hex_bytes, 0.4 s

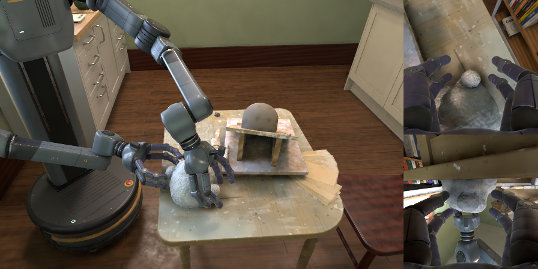R -108 661 675, 91 14 -40, 40 0 91, 87, tips 22 -53 176, 22 52 176, -22 52 176, -22 -52 176. L 52 661 583, 46 87 -20, -40 0 -91, 85, tips 22 53 176, 22 -52 176, -22 -52 176, -22 52 176. Camera 1415, 0 60 80, 100 0 0

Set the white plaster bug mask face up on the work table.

7E77FE7EB80180080067F8008008008008008008008008008008008008128017E9800800801689800800800800800800800800800800800800
